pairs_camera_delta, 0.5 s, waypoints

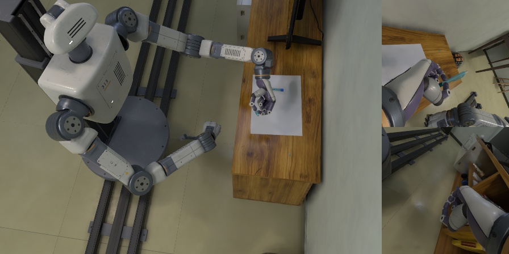R 87 42 1731, 12 40 91, 17 -91 38, 0, tips 18 38 106, 19 51 108, 6 44 64, -10 42 58, -22 41 52. L 253 -55 1449, -58 81 4, -81 -57 -10, 0, tips 17 -35 106, 19 -55 108, 6 -45 62, -10 -43 56, -22 -42 51. Base. Camera 1856, -12 -44 -89

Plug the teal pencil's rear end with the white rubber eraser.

R: position x=-11 y=-27 z=-103 rotation rx=-5.2 ry=+16.5 rz=+1.5 thumb thumb_x=+1 thumb_y=+3 thumb_z=-2 index index_x=+0 index_y=-3 index_z=-1 middle middle_x=+0 middle_y=+0 middle_z=+0 ring ring_x=+1 ring_y=-1 ring_z=+1 little little_x=+1 little_y=-1 little_z=+0 | L: position x=+4 y=+7 z=-1 rotation rx=-5.4 ry=+0.7 rz=-1.2 grip=+1 thumb thumb_x=+0 thumb_y=-6 thumb_z=-3 index index_x=+1 index_y=+5 index_z=-3 ring ring_x=+0 ring_y=+0 ring_z=-1 little little_x=+1 little_y=+1 little_z=+1 | base forward=+0 left=+1 turn_left=+0.0
